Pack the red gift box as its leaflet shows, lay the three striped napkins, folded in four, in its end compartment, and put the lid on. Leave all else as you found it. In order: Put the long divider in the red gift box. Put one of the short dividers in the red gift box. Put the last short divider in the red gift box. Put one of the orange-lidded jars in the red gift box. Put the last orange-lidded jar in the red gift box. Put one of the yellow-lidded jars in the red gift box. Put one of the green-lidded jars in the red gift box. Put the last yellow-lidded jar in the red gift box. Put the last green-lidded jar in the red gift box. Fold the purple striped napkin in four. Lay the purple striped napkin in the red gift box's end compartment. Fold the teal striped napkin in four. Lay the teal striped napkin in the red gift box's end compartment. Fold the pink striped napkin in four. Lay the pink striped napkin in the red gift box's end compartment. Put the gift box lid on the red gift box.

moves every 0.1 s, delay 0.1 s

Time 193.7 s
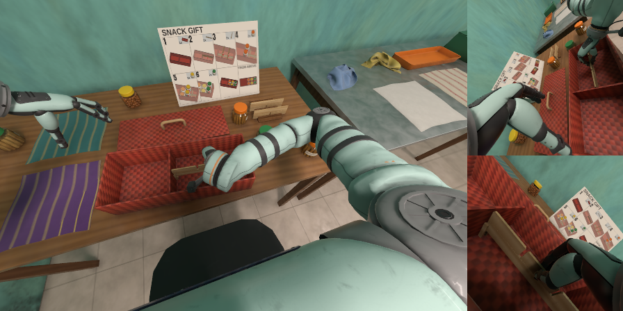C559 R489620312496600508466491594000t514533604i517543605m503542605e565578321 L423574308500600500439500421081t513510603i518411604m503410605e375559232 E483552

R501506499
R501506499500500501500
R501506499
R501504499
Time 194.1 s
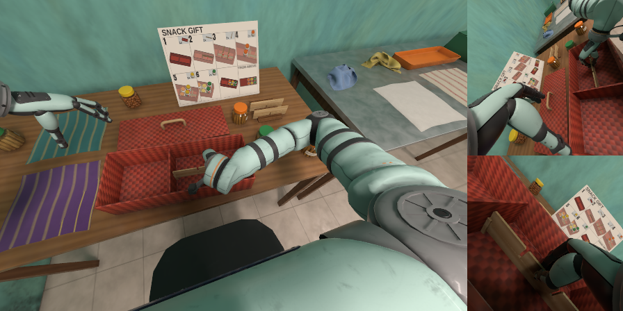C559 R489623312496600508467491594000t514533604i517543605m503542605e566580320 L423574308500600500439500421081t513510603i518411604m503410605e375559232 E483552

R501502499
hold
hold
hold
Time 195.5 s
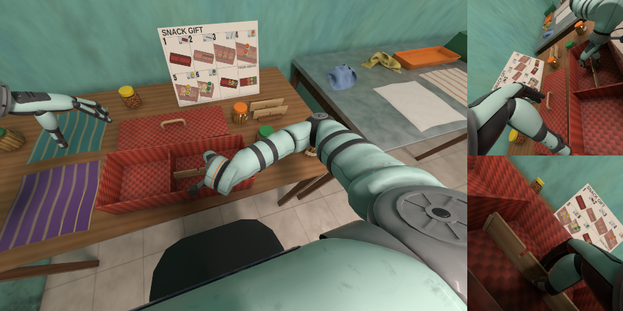C559 R489625312495600508467491594021t513521604i517555605m503556605e566581319 L423574308500600500439500421081t513510603i518411604m503410605e375559232 E483552

hold
hold
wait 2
R501492499
R501486499
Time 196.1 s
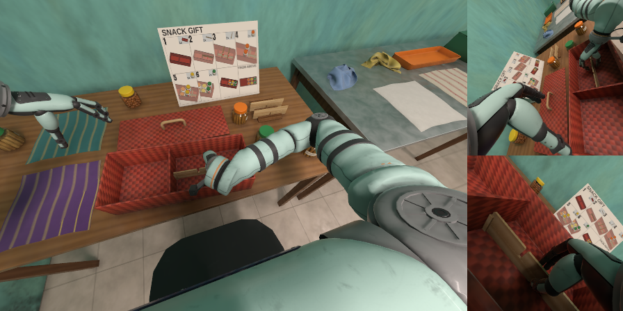C559 R489625312495600508467491594026t512519604i517558606m504559605e566581319 L423574308500600500439500421081t513510603i518411604m503410605e375559232 E483552

R501481500
R501477499
R501472499
R502468500
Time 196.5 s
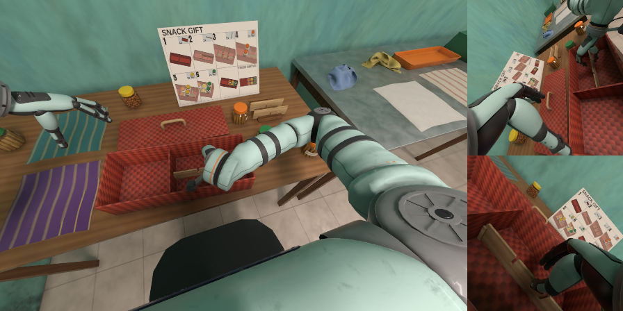C559 R489616312495600508467491594026t512520604i517558606m504559605e565577321 L423574308500600500439500421081t513510603i518411604m503410605e375559232 E483552

R505465505
R510465511
R518475520499500499500
R525487528
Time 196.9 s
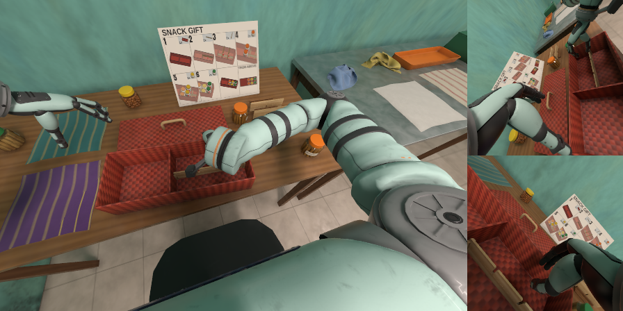C559 R492601316495600508466491594026t512520604i517558606m504559605e567568324 L423574308500600500439500421081t513510603i518411604m503410605e376559232 E483552

R529494532
R530498532499501499500
R529499532i501500500
R528498532
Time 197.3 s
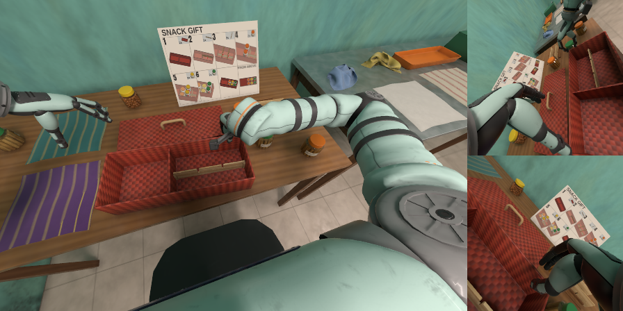C559 R504600330497600506467493594026t512520604i517558606m504559605e584565321 L423573308500600500439500421081t513510603i518411604m503410605e375559232 E483552

R528498533499500500500
R528499533
R528499532500500499500
R528499532500501499500
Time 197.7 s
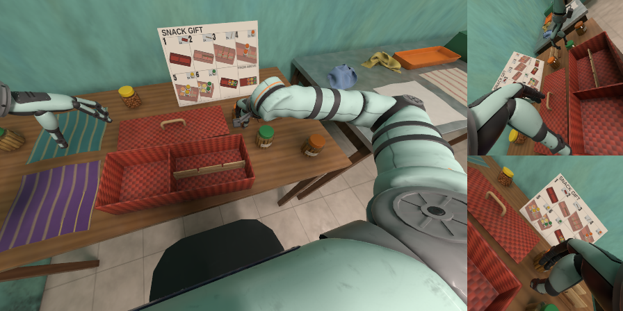C559 R516600345497600504467495594026t512520604i518558606m504559605e599562315 L423574308500600500439500421081t513510603i518411604m503410605e375559232 E483552

R528498532499501499500
R529498532
R528499532
R528499532499500500500
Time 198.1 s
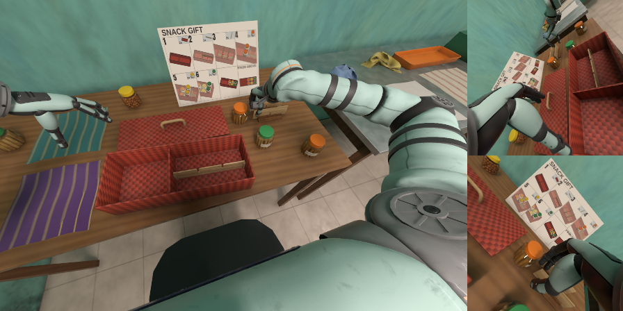C559 R529600360499600503467497594026t512520604i518558606m504559605e607558311 L423574308500600500439500421081t513510603i518411604m503410605e375559232 E483552

R528498532
R528499532500501499500
R528499532500501499500
R527500531
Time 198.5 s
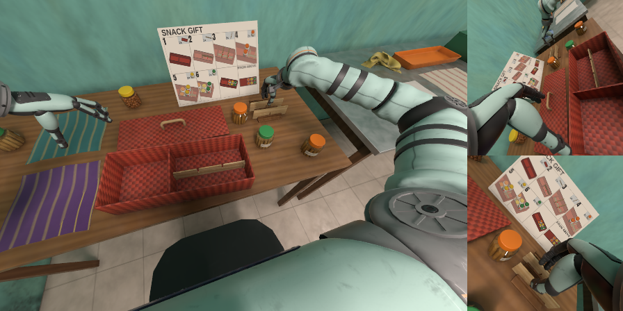C559 R541600375499600501468499595026t512520604i518558606m504559605e610557309 L423573308500600500439500421081t513510603i518411604m503410605e375559232 E483552

R524508527500500499500
R519517521500501499500
R511523513500501500500
R504526505
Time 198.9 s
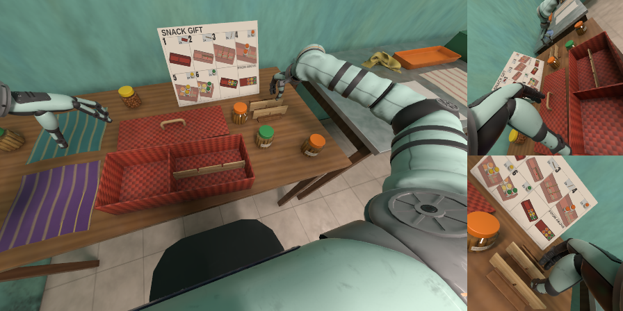C559 R550605387500600500468500595026t512520604i518558606m504559605e608559309 L423573308500600500439500421081t513510603i518411604m503410605e375559232 E483552

R501524500
R500519498
R500514498
R500510499
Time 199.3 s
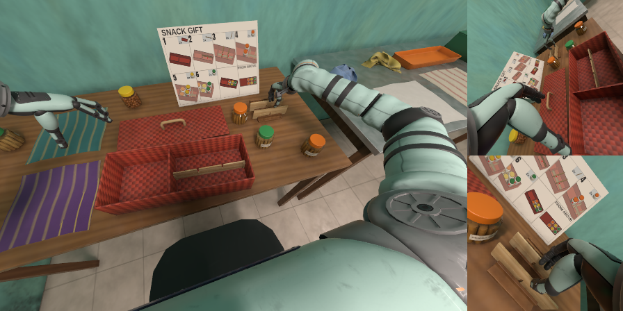C559 R551616388500600500468500595026t512520604i518558606m504559605e607564309 L423573308500600500439500421081t513510603i518411604m503410605e375559232 E483552

R500504499
hold
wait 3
R499498499
hold
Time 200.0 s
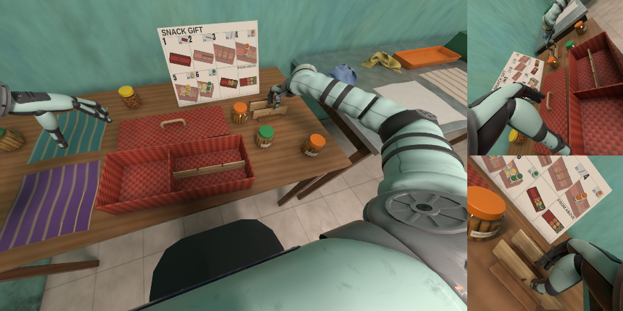C559 R551618388500600500468500595026t512520604i518558606m504559605e607566309 L423573308500600500439500421081t513510603i518411604m503410605e375559232 E483552

hold
hold
R500503497500499500500
R500507497
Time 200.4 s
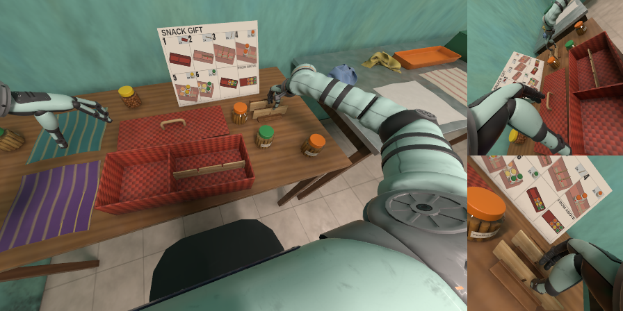C559 R551618388500600500468500595026t512520604i518558606m504559605e607566309 L423573308500600500439500421081t513510603i518411604m503410605e375559232 E483552

R500510498
R500511498
R500509498
R501506499
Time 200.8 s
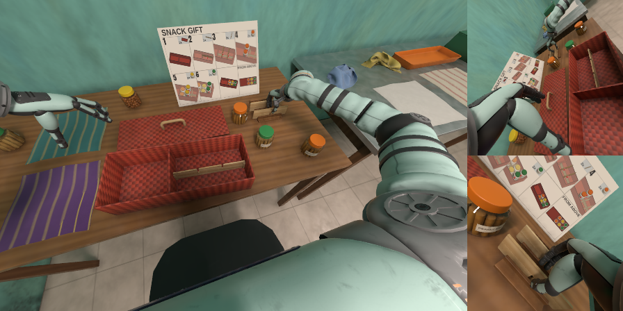C559 R551623387500600500467500595026t512520604i518558606m504559605e606568308 L423573308500600500439500421081t513510603i518411604m503410605e375559232 E483552

R501503499
hold
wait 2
Rt500505500i500494500m500495500
hold
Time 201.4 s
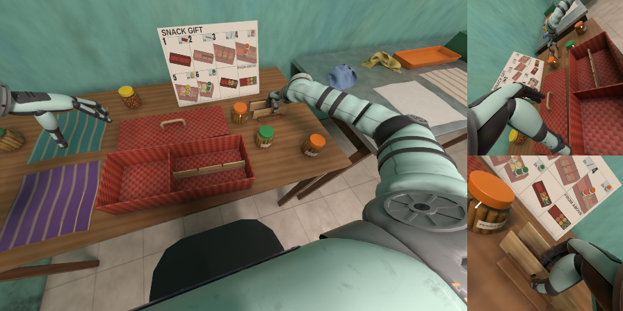C559 R551625387500600500467500595026t512520604i518558606m504559605e606569308 L423573308500600500439500421081t513510603i518411604m503410605e375559232 E483552

Ri500493499m500495500
Rt500504500i500493499m500495500
Rt500504500i500494500m500495500
Rt500504500m500495500
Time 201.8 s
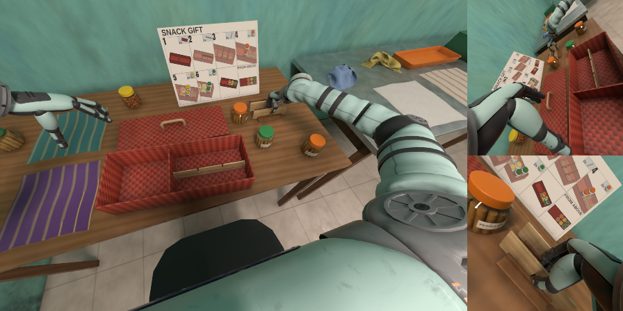C559 R551625387500600500467500595014t513525604i518550605m504553605e606569308 L423573308500600500439500421081t513510603i518411604m503410605e375559232 E483552

Rt500504500i500495500m500495500
Rt500504500i500494500m500495500
Rt500504500m500495500
Rt500501500i499498500
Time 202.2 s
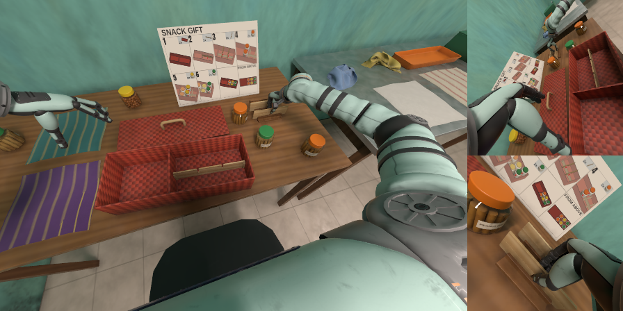C559 R551625387500600500467500595004t513529604i518545606m504547605e606569308 L423573308500600500439500421081t513510603i518411604m503410605e375559232 E483552

Rt501514495i498490496m500497498
Rt504527487i498481490m500493495
Rt506536478i498475484m501490493
Rt505534479
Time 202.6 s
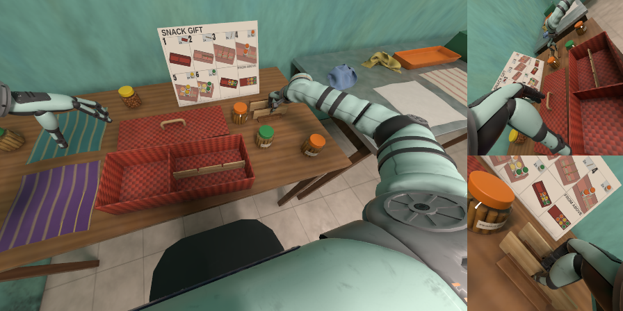C559 R551625387500600500468500595000t513532604i517543606m504543604e606569308 L423574308500600500439500421081t513510603i518411604m503410605e375559232 E483552

Rt505534479i498474484m500489494
hold
Ri497474485
hold
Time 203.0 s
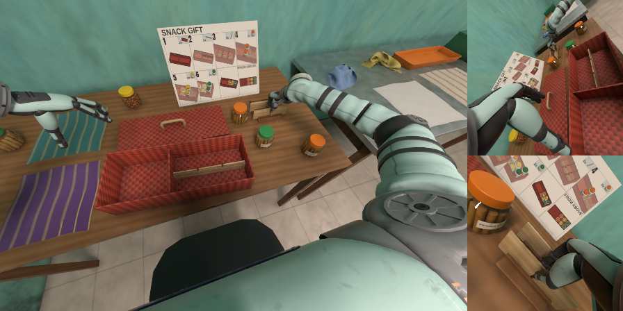C559 R551625387500600500468500595000t513533603i518543605m503543604e606569308 L423573308500600500439500421081t513510603i518411604m503410605e375559232 E483552

hold
R500493499
R500488499
R500483499
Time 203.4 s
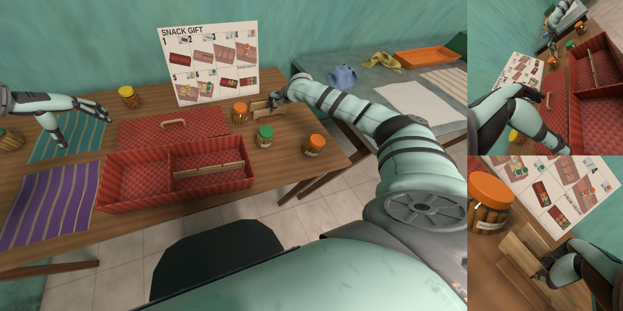C559 R551624387500600500468500595000t513533603i518543606m502543604e606569308 L423573308500600500439500421081t513510603i518411604m503410605e375559232 E483552

R500479499
R500473499
R500469499499500500500
R500464499
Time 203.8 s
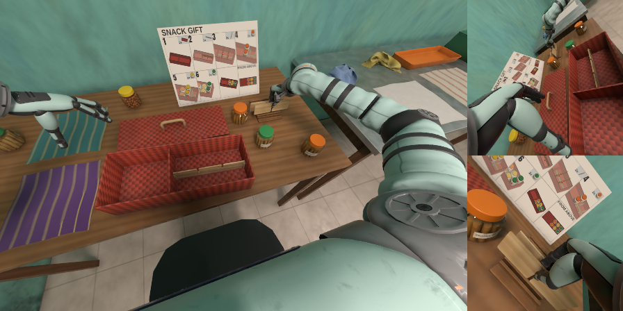C559 R551615387500600501467500595000t513533604i518543606m502543604e607565309 L423573308500600500439500421081t513510603i518411604m503410605e375559232 E483552

R500459498500499500500
R496458494500497500500
R491461489500494500500
R485475482500490500500
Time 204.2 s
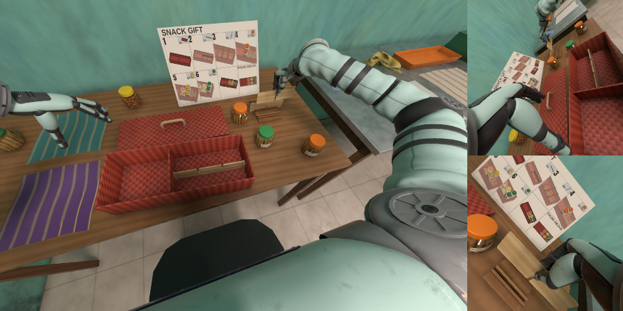C559 R550599386500600500466500594000t513533604i518543606m502543604e609557309 L423573308500600500439500421081t513510603i518411604m503410605e375559232 E483552

R480488476499486500500
R477495473499484500500t504533480i497473484m502490494
R477498473500484500500
R477499473500484501500
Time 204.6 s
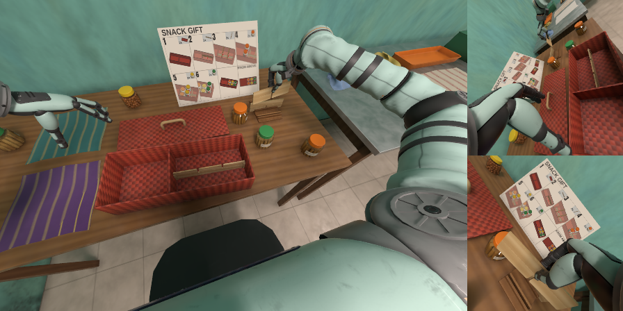C559 R542592377501600500448500585000t513533603i518543606m503543604e610554309 L423574308500600500439500421081t513510603i518411604m503410605e375559232 E483552

R477499473499484501500
R477499473499485500500
R477499473500485500500i497475485m498487493
R477499473500484500500
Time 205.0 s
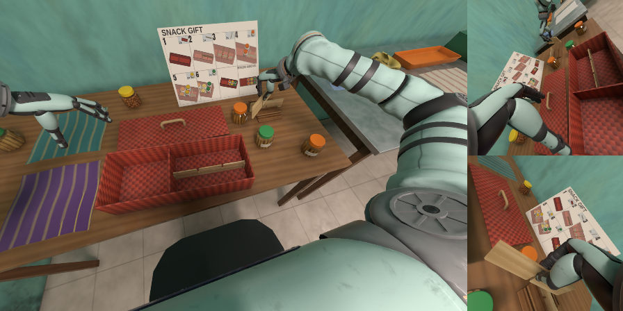C559 R532592365501600500429500571000t510533603i518541605m506545605e610554309 L423573308500600500439500421081t513510603i518411604m503410605e375559232 E483552

R477498473499484501500t509533480i497477485m498485491
R477498473499484501500
R477498473499484500500t513532481i498481488m498483490
R477499473500485500500
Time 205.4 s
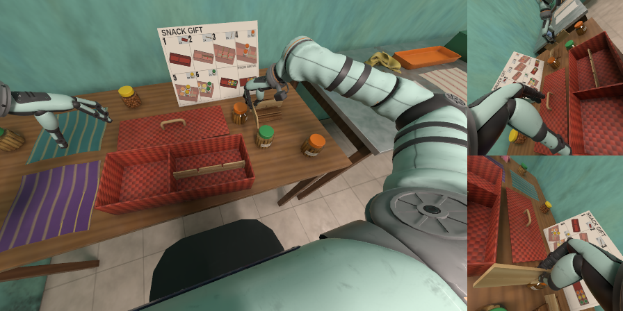C559 R521592353500600500414500551000t505534602i517536603m505547606e608556310 L423573308500600500439500421081t513510603i518411604m503410605e375559232 E483552

R477499473500485500500t516532480i498483489
R477498473499484500500
R477498473499484501500
R477498473500485501500t517533480
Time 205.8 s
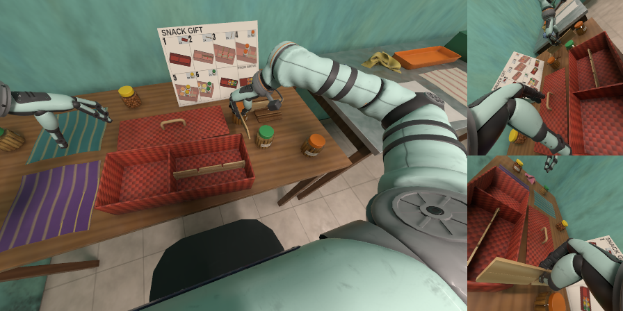C559 R511592341501600500404501529000t505534602i517537604m503547606e602558314 L423573308500600500439500421081t513510603i518411604m503410605e375559232 E483552

R478498473500485500500
R478498473500485500500
R477498473500484501500
R477498474499484501500t518533479i498480488m502482489
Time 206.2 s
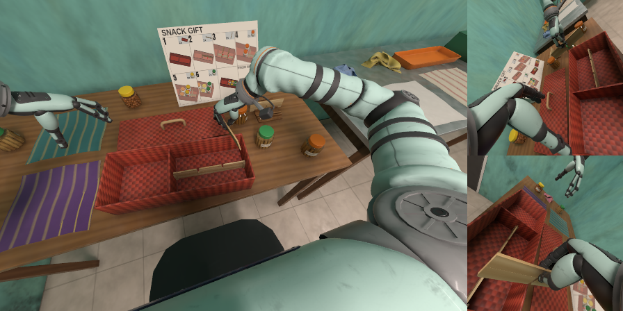C559 R501592329501600500400501506000t506534602i517538604m503547606e595561318 L423574308500600500439500421081t513510603i518411604m503410605e375559232 E483552

R478499474499485500500
R479499474500485500500
R479499475500486500500
R479503478500489500500
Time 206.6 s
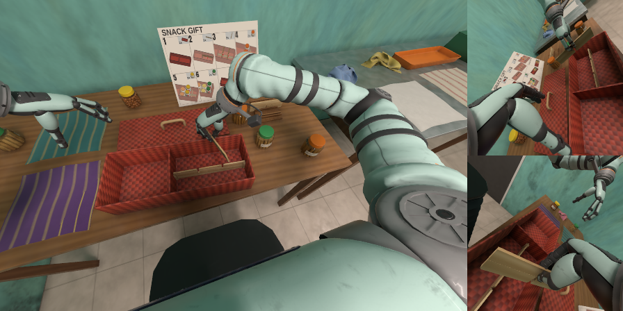C559 R491592318501600500402501481000t507533603i517540605m503546606e584563322 L423574308500600500439500421081t513510603i518411604m503410605e375559232 E483552

R481508482500491501500
R484511488500494501500t517534478i498478486
R487513493500497500500
R491510495
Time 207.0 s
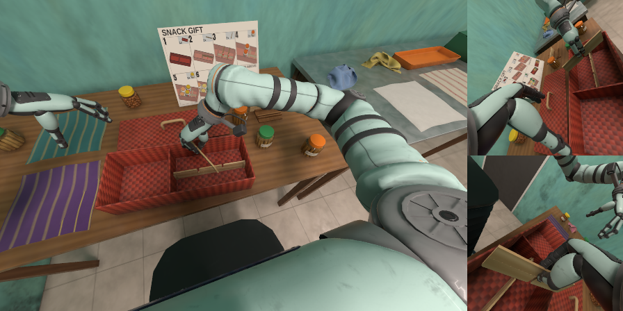C559 R482595310500600500405501468000t508533603i517540605m503546606e574566324 L423574308500600500439500421081t513510603i518411604m503410605e375559232 E483552

R495507497
R498504498500500501500
R500500499t518534478
hold
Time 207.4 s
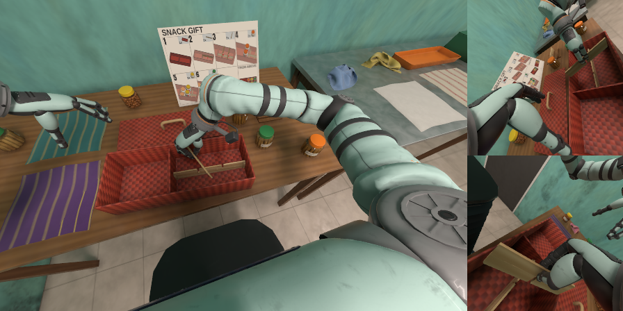C559 R479599309500600500406500467000t509533603i517540605m503546606e571569323 L423574308500600500439500421081t513510603i518411604m503410605e375559232 E483552

hold
hold
Rt512534478i497474484m501488492
R502499500t501532480i497471482m500495497
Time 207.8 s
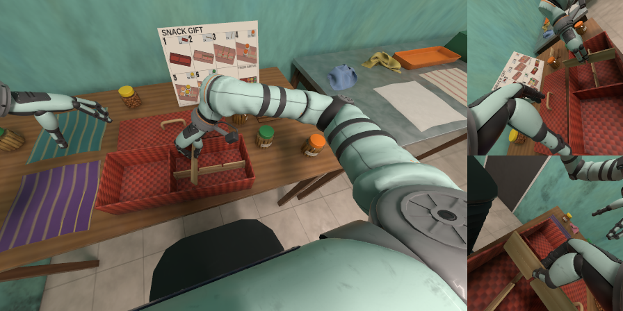C559 R478599309500600500406500467000t523535603i517543606m504537601e571569323 L423574308500600500439500421081t513510603i518411604m503410605e375559232 E483552

Rt488519488i498481488m500501502
Rt489506498i499494496
hold
Rt490507497i499493495
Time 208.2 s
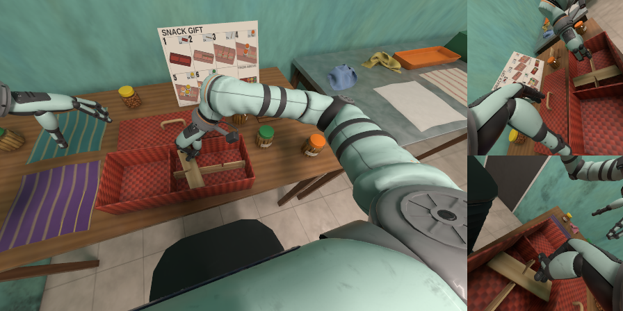C559 R479599309500600500406500467000t529555592i516526597m504532599e571569323 L423574308500600500439500421081t513510603i518411604m503410605e375559232 E483552

R501499499t490509495
R502498500500500501500t490506497i500496497m500502501 L504499500500501500500t500495501i500505501m500506500
R505495501499500503500t489490506i501510504m499512504 L510501500501503501500t500489501i500511501m500511500
R507492502499501504500t487470511i502526508m499520506 L516502500501504502500t500493502i500505501m500504500
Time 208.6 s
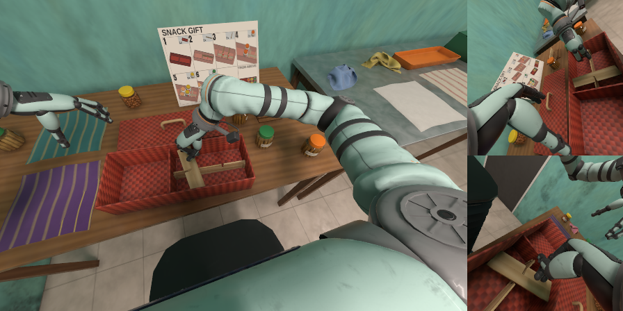C559 R479599309499600500406499467000t529555593i516528598m504533599e572570323 L424574308500600500438500421081t513508604i518414605m503414605e376559232 E483552

R509490502499501506500t486463510i501535508m499522504 L522504500502505502500t500481502i500511502m500507500
R511489503498501508500t487467509i500529506m500516503 L526505501503507503500t500497500i500503500m500504500
R512488504497501509500m500511501e519510492 L530506501503508503500t500501499i500502499
R513486505497502510500t496492501e520511490 L534508501503509503500t500505498
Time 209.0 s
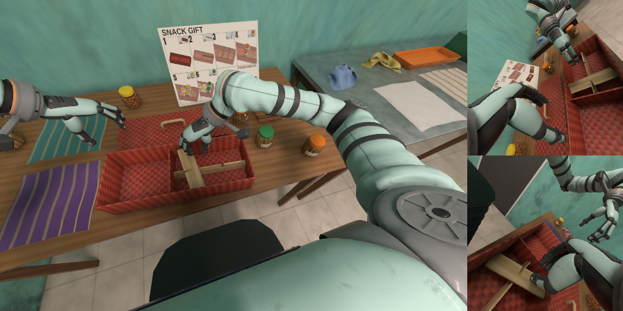C559 R483595311489599497406488468024t516521604i517559606m503557605e578571321 L434576309496600504431500427060t513495606i518424606m504422605e377562238 E483552

R514485506497502511500t498498500i500501499 L537509502503510503500t500492500i500505500m500505500
R515485506497501511500i501500499 L539508502503510503500t500501500i500499500m500501500
R515484505496501512500t499501500i501499499 L539509501503510504500t500502500i500499500m500499500e518513528
R514484505496502512500 L538509501504510504500e520514527
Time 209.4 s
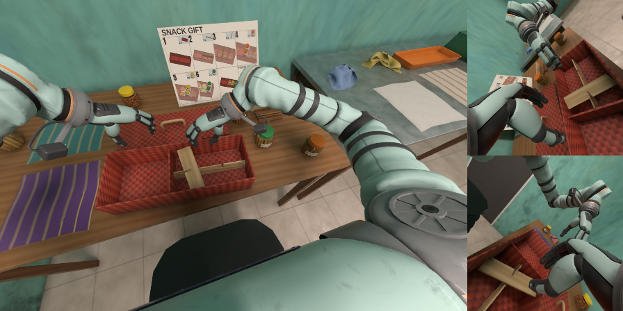C559 R488588313472596493409471471031t514517604i517561605m503561605e588575317 L450581310491599509421499439059t513496605i518424606m504424605e383566249 E483552

R514485505497502511500 L538509502504510503500t500502499e521512526
R514485505497502511500 L536511502504510503500e522513523
R514485505497502512500 L534514502503510503500e524515521
R513485505497501512500 L526520503502507502500
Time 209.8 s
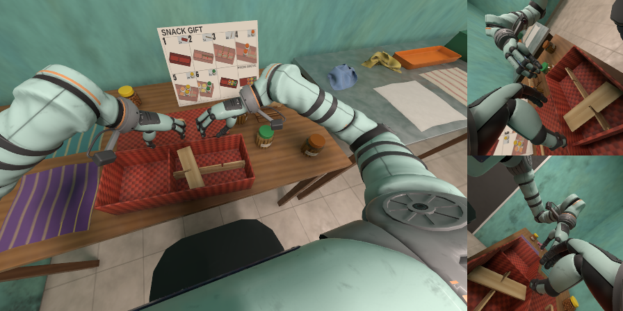C559 R494582316455589489415454476030t513518604i518560605m503561605e597579310 L466587312488598516413497451064t513499604i518423605m504422605e392571260 E483552

R513485505497501511500 L514528505502504501500
R512486505497502511500 L503532505
R510487504497501510500 L497531504501501500500
R509488503497501508500 L496526504
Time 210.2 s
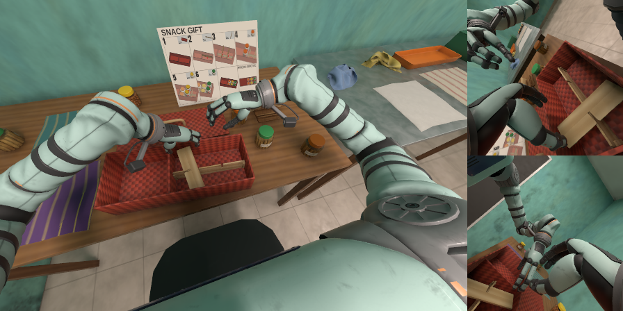C559 R499575319440579486424438481030t513518604i518560605m503561605e602583304 L471600314487597518410496456064t513499604i518423605m504422605e398580262 E483552

R508490502498501507500 L496521503e505518490
R506493501498501506500 L497517502
R504494501499500504500 L498512502
R502495500500500502500 L499507501
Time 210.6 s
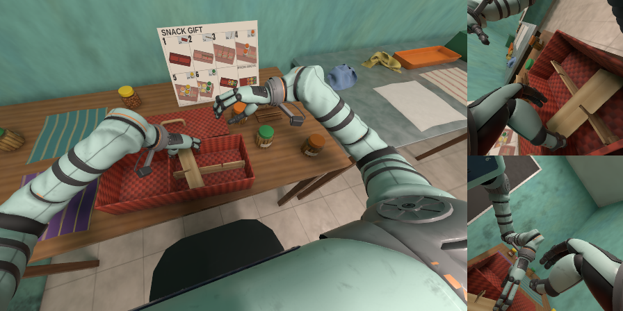C559 R502571320432572484430430484030t513518604i518560605m503561605e604587300 L470609316487597519410496457064t513499604i518423605m504422605e400588258 E483552

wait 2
R500499499
hold
L499500499
L498504500
